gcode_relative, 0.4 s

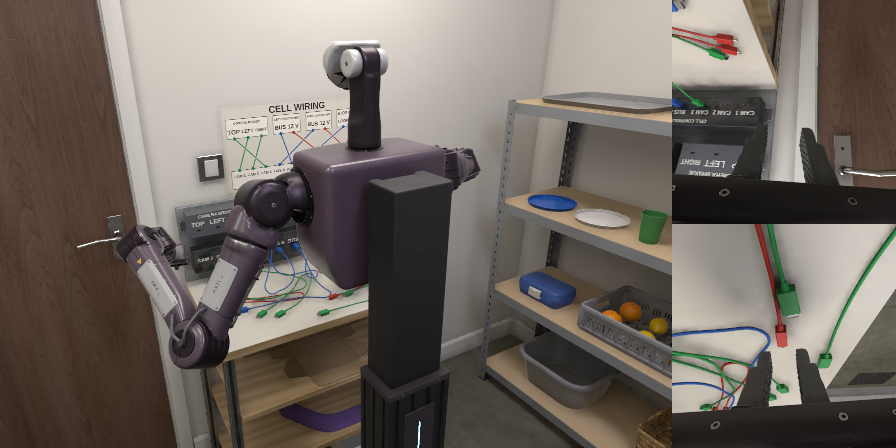R 414 -137 60, -6 54 -84, -99 -10 1, 23. L 488 368 209, 74 -18 -64, 23 97 0, 31. Base. Camera -787 538 792, 82 -45 -36, -49 -87 -2

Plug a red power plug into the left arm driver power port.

T1 G91 G1 X-0.2 Y12.2 Z-19.2 A-0.7 B-0.4 C-0.4 S22.7
